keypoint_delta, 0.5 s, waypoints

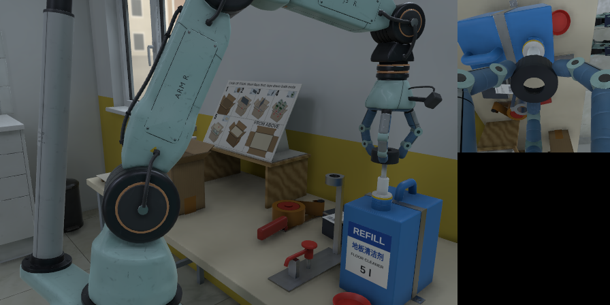R 322 192 754, 0 100 0, -100 0 0, 47, tips 0 -31 146, 28 16 146, -28 16 146. Base. Camera 524, 0 24 97, 100 1 0

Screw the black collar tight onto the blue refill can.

R501555501485500499515500500t500516494i477489490m523489490
